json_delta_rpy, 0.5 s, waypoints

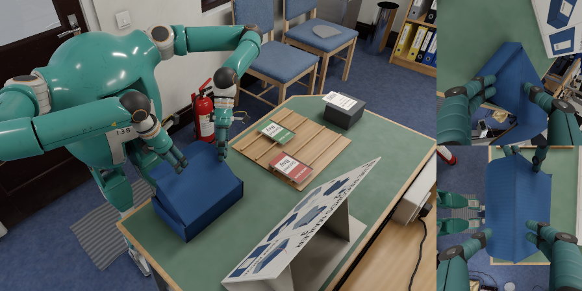R 410 -43 191, 0 28 -96, 100 5 2, 56, tips 0 -37 145, 12 35 147, -12 36 146. L 451 113 128, 35 -46 -82, 58 -58 57, 45, tips 0 32 146, 12 -30 147, -12 -30 147. Base. Camera 971 -379 847, -53 49 -69, 70 71 -4

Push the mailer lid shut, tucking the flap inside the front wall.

{"right": {"position": {"x": 1.7, "y": 36.0, "z": -23.0}, "rotation": {"roll": -1.8, "pitch": 4.3, "yaw": -3.8}, "thumb": {"thumb_x": 0.0, "thumb_y": -0.2, "thumb_z": 0.0}, "index": {"index_x": 0.0, "index_y": 0.3, "index_z": 0.0}, "middle": {"middle_x": 0.0, "middle_y": 0.3, "middle_z": 0.0}}, "left": {"position": {"x": 30.0, "y": 2.5, "z": 26.4}, "rotation": {"roll": 1.6, "pitch": -1.3, "yaw": -6.2}, "thumb": {"thumb_x": 0.0, "thumb_y": -1.7, "thumb_z": 0.5}, "index": {"index_x": 0.0, "index_y": -0.1, "index_z": -0.1}, "middle": {"middle_x": 0.0, "middle_y": -0.2, "middle_z": 0.0}}}
